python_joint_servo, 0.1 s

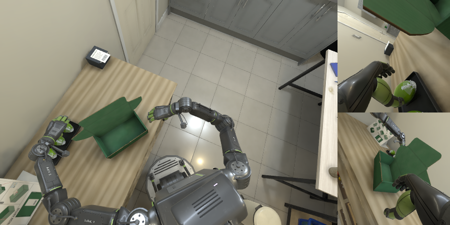R joints 50 30 -45 109 76 -71 -17, 448 -14 984, 6 20 -98, 25 95 21, 66, tips 15 6 124, 21 87 125, 4 88 126, -12 88 122, -28 90 109. L joints 63 62 -62 55 -63 43 100, 625 498 945, 44 13 -89, -67 71 -22, 74, tips 15 -2 125, 21 -91 126, 4 -91 126, -12 -92 122, -27 -90 109. Torso joints 434. Base. Camera 220 95 1885, 26 -20 -94, -40 -91 9
right.servo_j([0.875, 0.529, -0.778, 1.894, 1.318, -1.247, -0.296])
right.gripper.move(0.066)
right.move_thumb(0.015, 0.006, 0.124)
right.move_index(0.021, 0.087, 0.125)
right.move_middle(0.004, 0.088, 0.126)
right.move_ring(-0.012, 0.088, 0.122)
right.move_little(-0.028, 0.090, 0.109)
left.servo_j([1.107, 1.080, -1.085, 0.968, -1.100, 0.759, 1.742])
left.gripper.move(0.074)
left.move_thumb(0.015, -0.002, 0.125)
left.move_index(0.021, -0.091, 0.126)
left.move_middle(0.004, -0.091, 0.126)
left.move_ring(-0.012, -0.092, 0.122)
left.move_little(-0.027, -0.090, 0.109)
torso.move(0.434)
base.move(0.000, 0.000, 0.000)

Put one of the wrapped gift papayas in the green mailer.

right.servo_j([0.876, 0.528, -0.779, 1.892, 1.318, -1.248, -0.297])
right.move_thumb(0.015, 0.005, 0.124)
right.move_middle(0.004, 0.087, 0.126)
right.move_little(-0.028, 0.089, 0.109)
left.servo_j([1.090, 1.009, -1.068, 0.837, -1.079, 0.751, 1.672])
left.move_index(0.021, -0.092, 0.125)
left.move_middle(0.004, -0.091, 0.125)
left.move_little(-0.027, -0.093, 0.108)
